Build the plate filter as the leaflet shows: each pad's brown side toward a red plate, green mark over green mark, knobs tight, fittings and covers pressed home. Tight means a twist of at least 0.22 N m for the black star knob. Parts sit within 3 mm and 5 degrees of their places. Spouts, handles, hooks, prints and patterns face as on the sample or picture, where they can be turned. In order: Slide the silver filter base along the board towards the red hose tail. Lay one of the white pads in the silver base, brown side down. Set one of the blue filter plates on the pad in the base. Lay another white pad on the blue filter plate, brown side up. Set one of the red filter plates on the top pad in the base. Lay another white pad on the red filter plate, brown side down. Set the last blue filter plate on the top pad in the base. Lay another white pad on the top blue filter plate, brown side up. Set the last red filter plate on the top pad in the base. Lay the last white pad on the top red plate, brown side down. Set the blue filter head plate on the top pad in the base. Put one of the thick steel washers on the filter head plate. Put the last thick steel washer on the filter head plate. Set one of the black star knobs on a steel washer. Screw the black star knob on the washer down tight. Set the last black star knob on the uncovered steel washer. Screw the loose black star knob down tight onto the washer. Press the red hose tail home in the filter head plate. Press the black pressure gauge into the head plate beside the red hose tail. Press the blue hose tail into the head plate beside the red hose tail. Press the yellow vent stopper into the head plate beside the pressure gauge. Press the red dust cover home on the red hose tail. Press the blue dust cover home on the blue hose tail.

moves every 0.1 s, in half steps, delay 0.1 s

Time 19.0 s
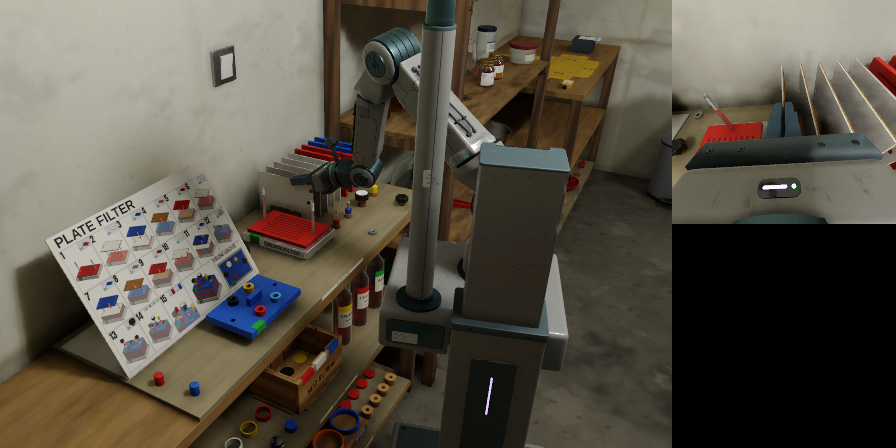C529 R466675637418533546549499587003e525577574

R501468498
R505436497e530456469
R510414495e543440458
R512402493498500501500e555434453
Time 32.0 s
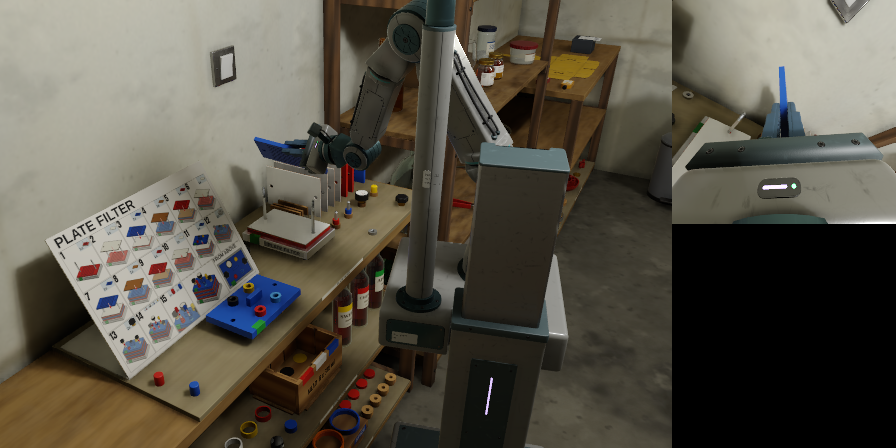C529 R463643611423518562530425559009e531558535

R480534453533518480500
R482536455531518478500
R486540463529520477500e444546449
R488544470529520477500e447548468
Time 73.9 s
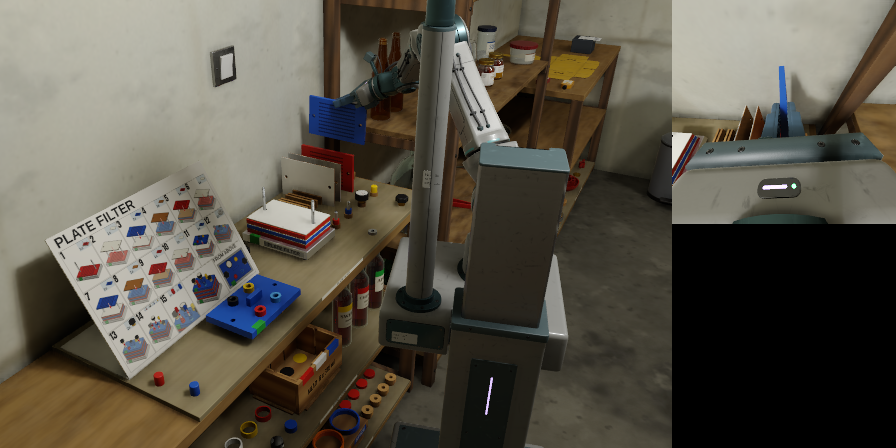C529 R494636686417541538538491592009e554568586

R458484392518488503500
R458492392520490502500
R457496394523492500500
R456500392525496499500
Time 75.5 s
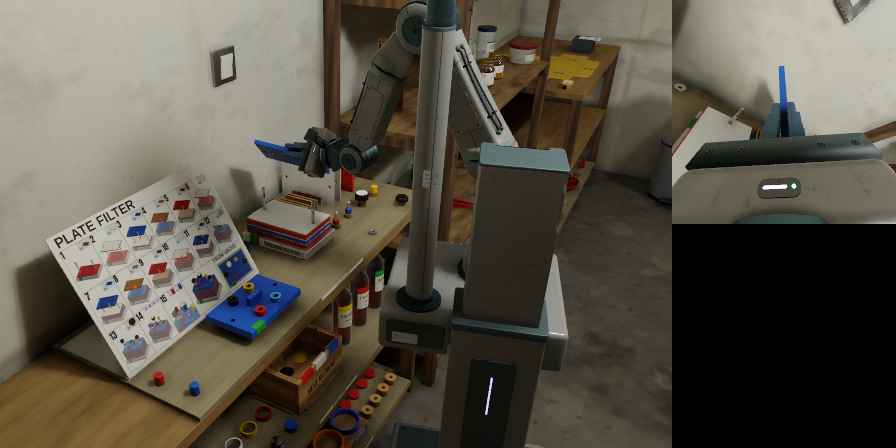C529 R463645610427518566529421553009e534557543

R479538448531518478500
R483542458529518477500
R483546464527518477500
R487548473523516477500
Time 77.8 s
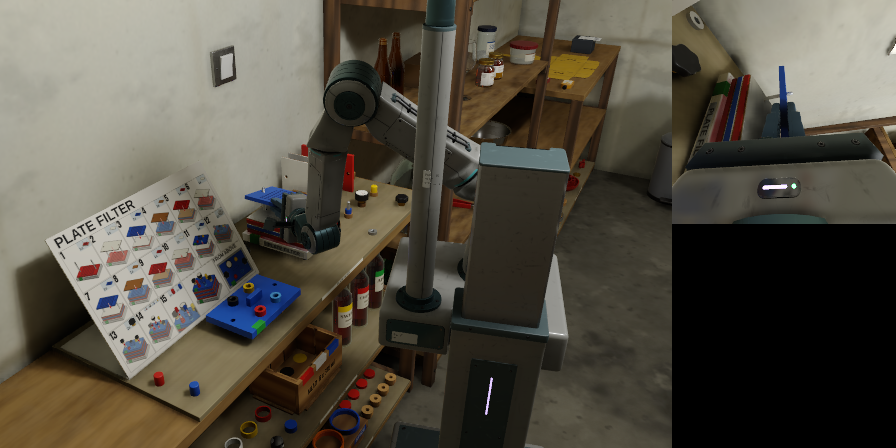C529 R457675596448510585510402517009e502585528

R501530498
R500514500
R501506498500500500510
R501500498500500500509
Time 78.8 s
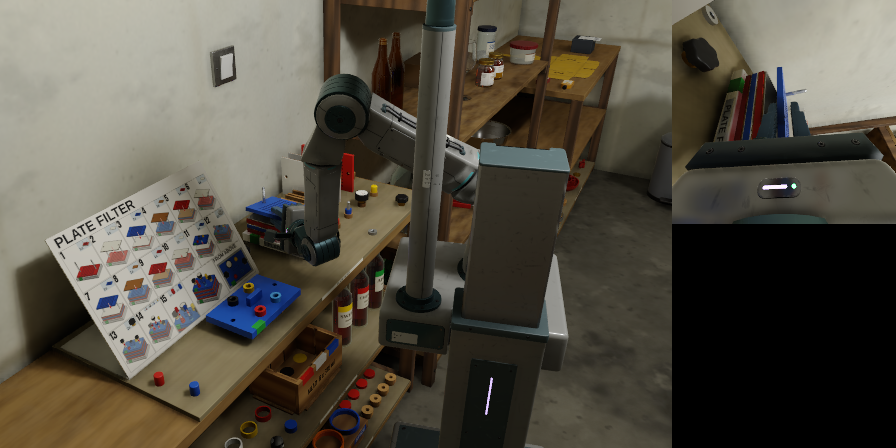C529 R457680595448510585510402517019e500589528

hold
R500496485
R502494471
R500490456
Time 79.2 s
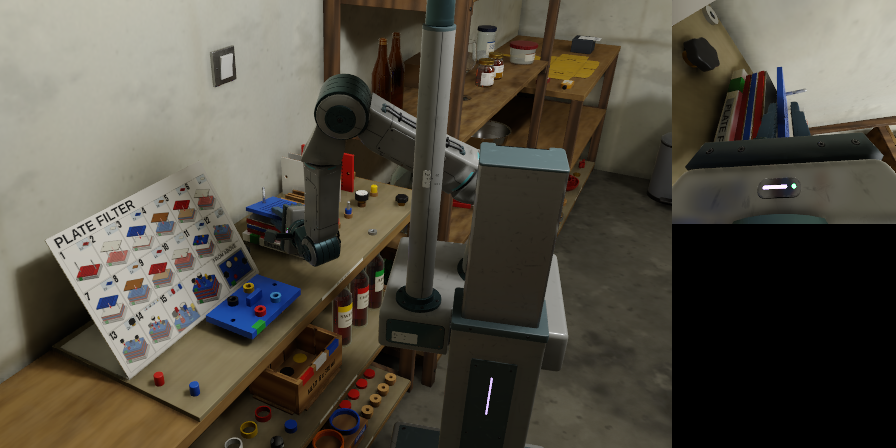C529 R457679593448510585510402517019e500588527

R502488455499500502500
R507480467494496507500
R517472484488494511500
R524460503481490517500
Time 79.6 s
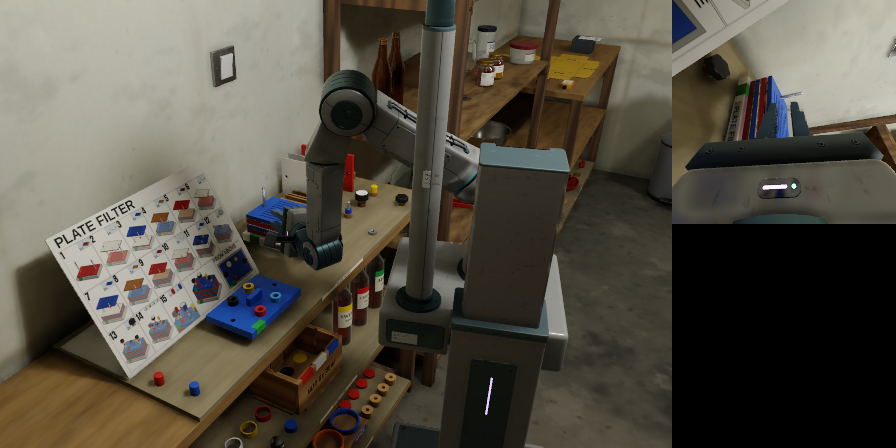C529 R458675586446511583513403521018e503583525

R528454512475486522500
R528454525473484523500
R527460535470484525500
R525466544468486524500
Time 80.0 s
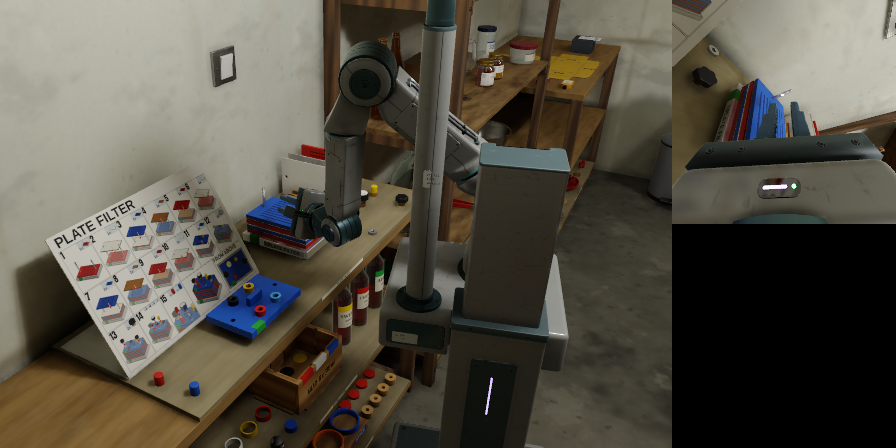C529 R464667591436516575525412540018e513572533

R523470552466486524500
R520472560467488522500
R519476566465488521500
R517478571463488519500
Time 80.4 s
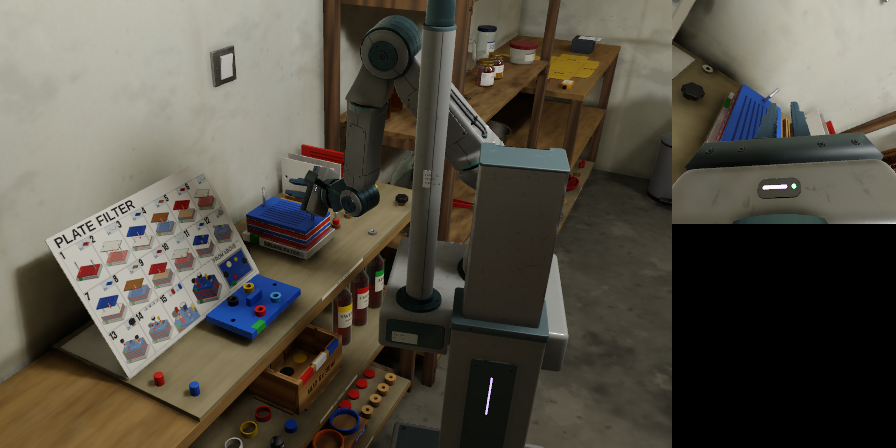C529 R467662601428521566532426559018e522565543

R517480578462490518500
R517484586462492516500
R516488590461494514500e548492557
R515492600459496511500e542500558
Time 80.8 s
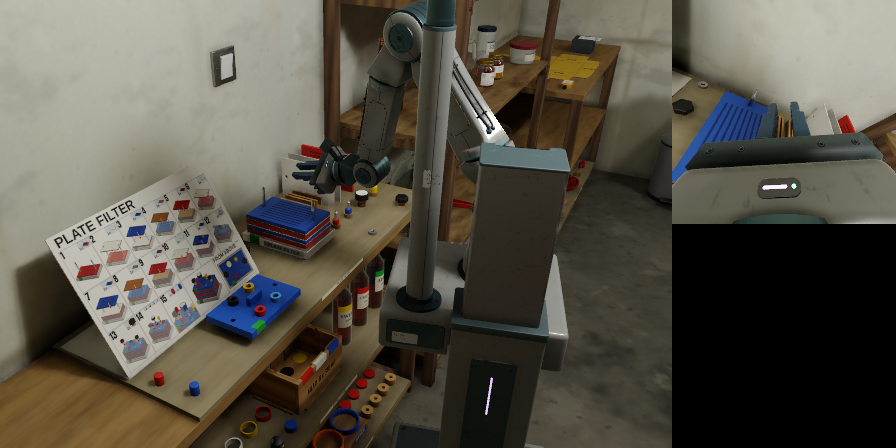C529 R471658619421529554536450579018e536560558

R513496608459498511500
R513502614460502507500
R511506615461506506500
R510512617464510502500
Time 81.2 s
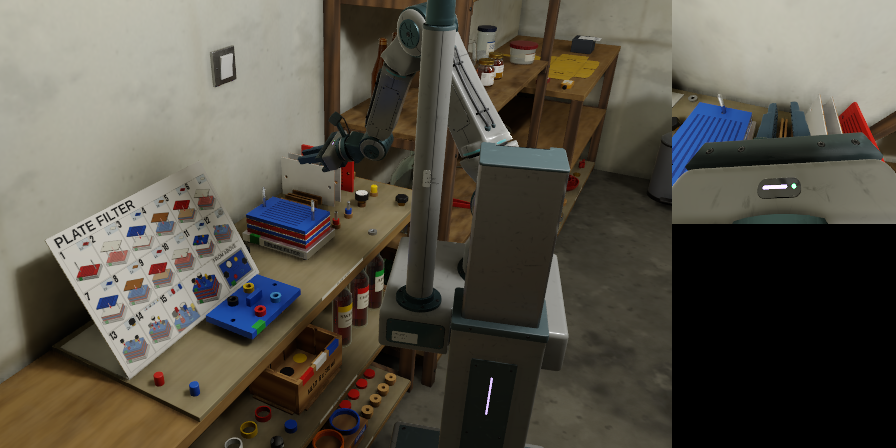C529 R473657642419538546539475589018e543563571

R507522614466512503500e512538566
R503532601470514502500e501544561
R498538580473514501500e497544553
R495534553482510499500
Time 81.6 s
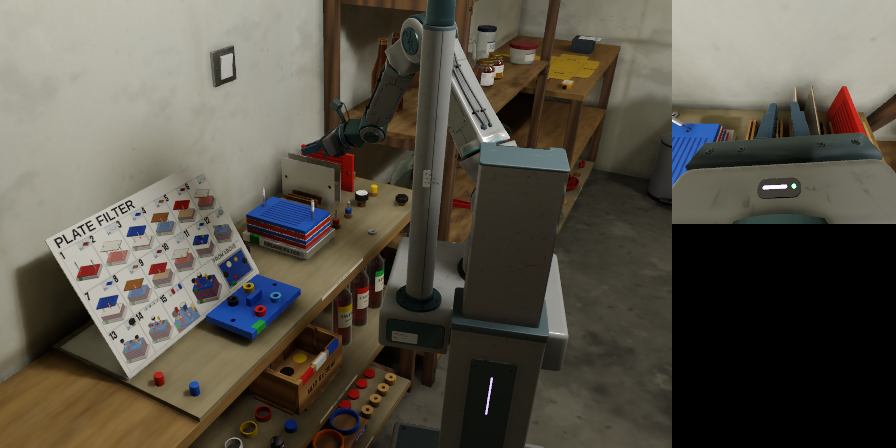C529 R474662661422546544546493589018e545569581

R496526530488506499500
R497514512
hold
hold
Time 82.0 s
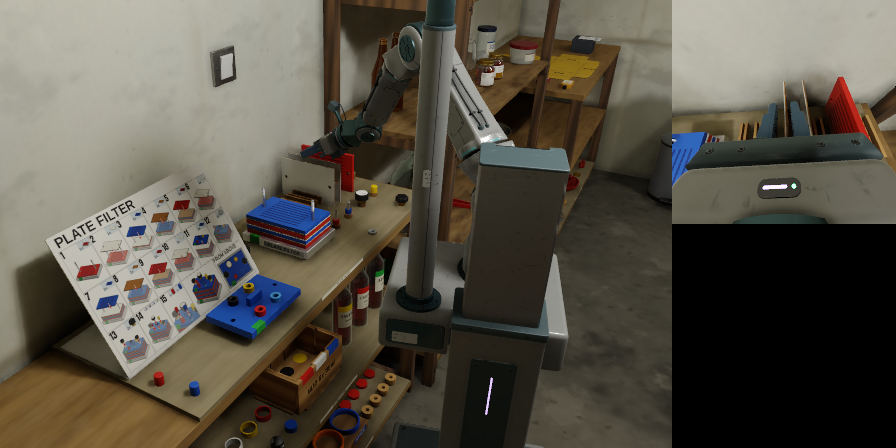C529 R473666667424549543549499587018e544574587

R501500498
hold
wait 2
R500508500
R501518498500502500500
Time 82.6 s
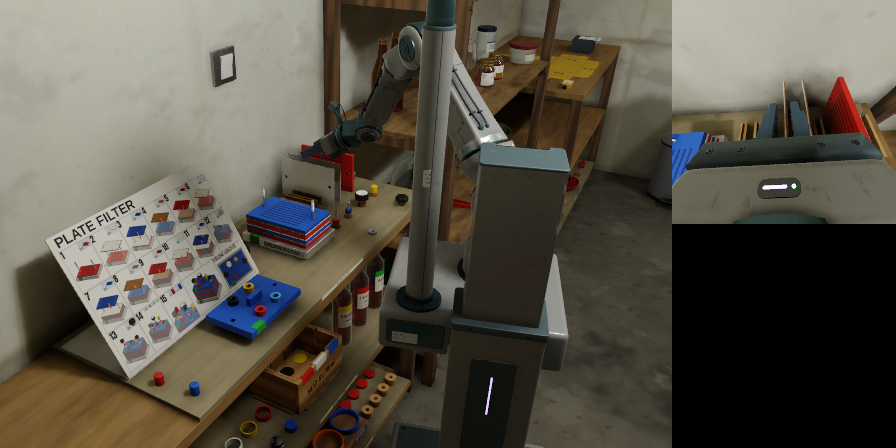C529 R473666666424549543549499587018e544574587

R501534498
R501540498
R502536499499500502500
R502526499
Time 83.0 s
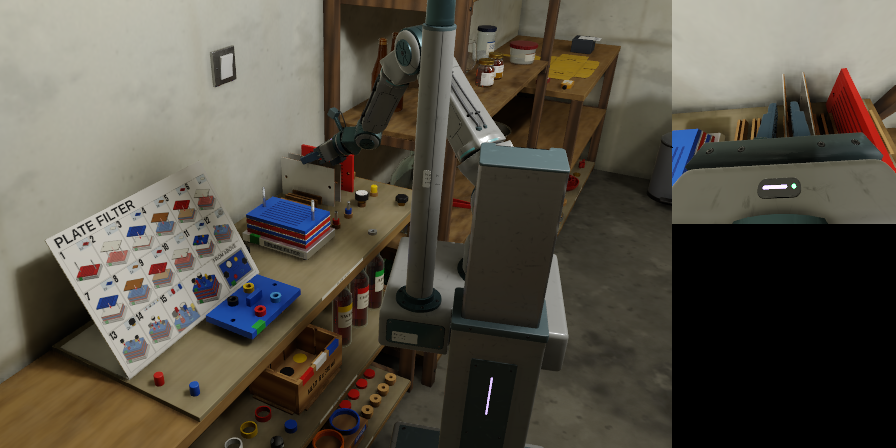C529 R473673666425549544550499587018e542578590

R502514499
R500506500
hold
R500498500500500500482
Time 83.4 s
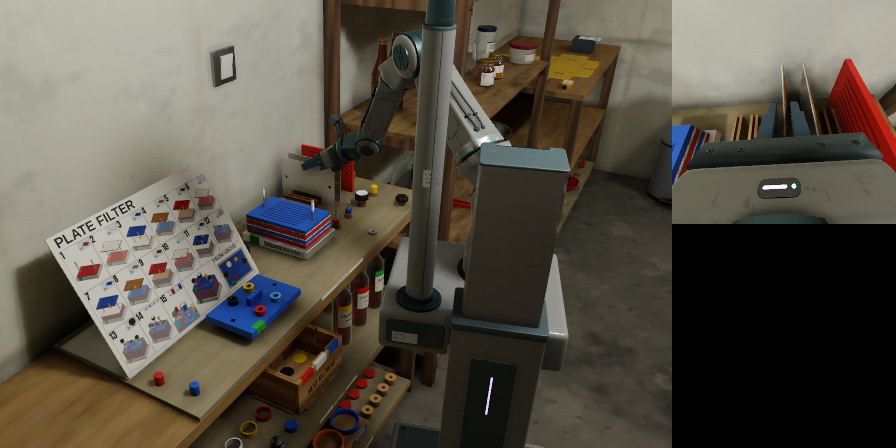C529 R473676666424549543550500587018e541579591

hold
hold
hold
hold
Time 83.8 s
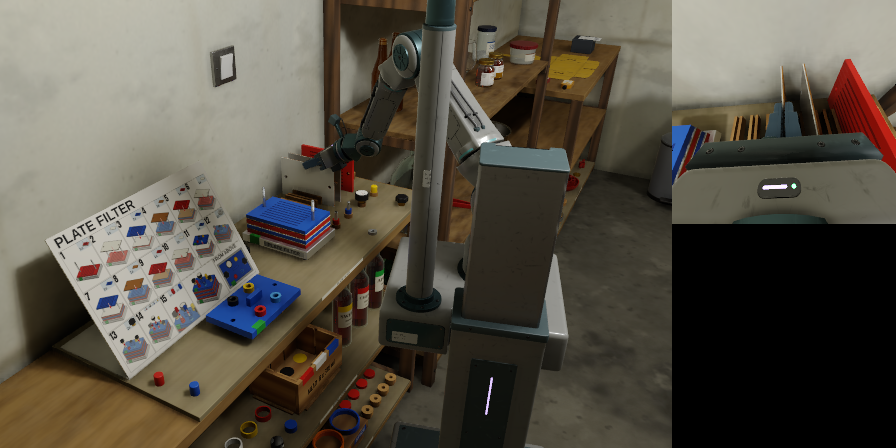C529 R473676666424549544550500587003e541579590

hold
R500486500
R500468500
R505438497
R508414494e526448462
R511402491
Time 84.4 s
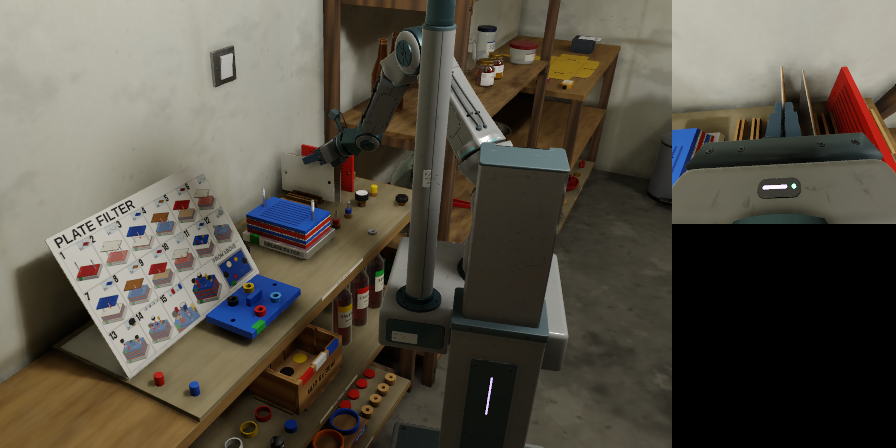C529 R474668666424549543550500587003e545573586

R512404487502498501500
R510416478506494502500
R507428467510488503500
R494440440515482504500
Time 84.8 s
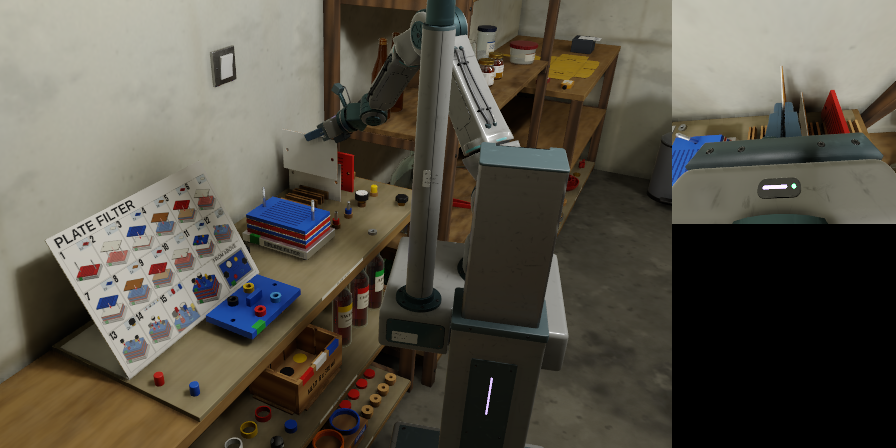C529 R476649662423547543548498588003e552563578

R484450418521478506500
R473464399526480505500
R469480391530482504500
R468496393535486502500e482482447
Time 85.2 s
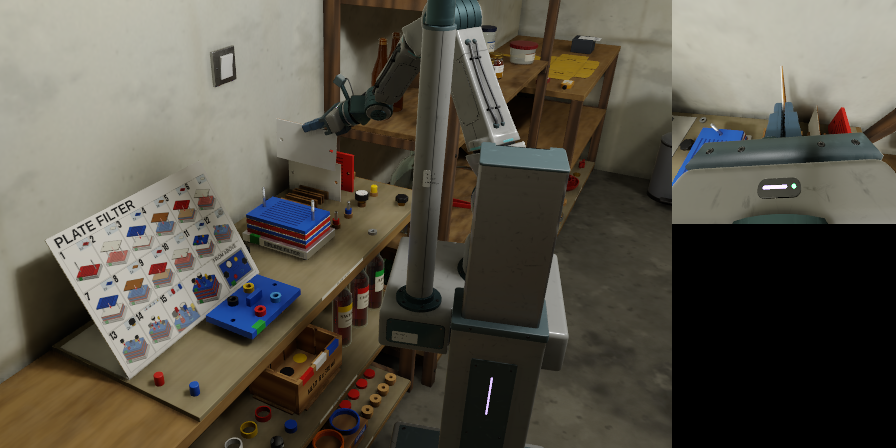C529 R474641648417540539537488592003e554558570

R470504400538492498500
R470510408539498494500
R474512418540502493500
R479518429540504491500
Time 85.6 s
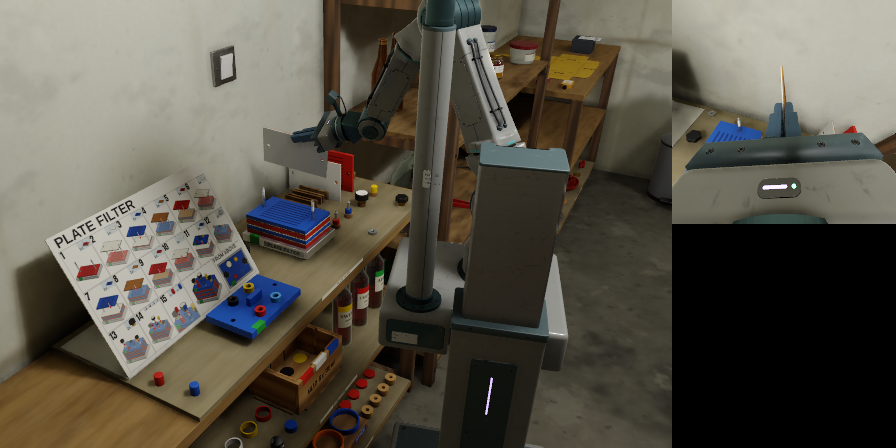C529 R467641628414530542531465588003e550555560

R480520438539508488500
R481522443537510488500
R482520447535512485500
R485522452536512483500
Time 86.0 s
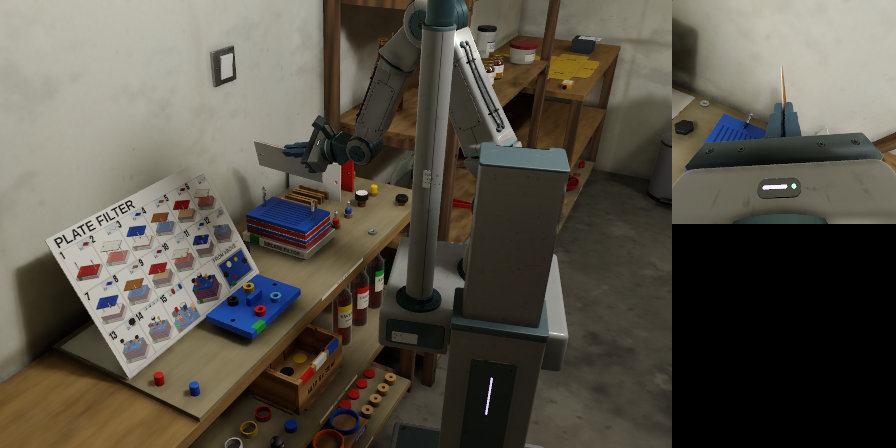C529 R463646613419523554532439573003e540556551

R485522456534514483500
R487524459532514482500
R486526461533516480500
R489528466531516478500
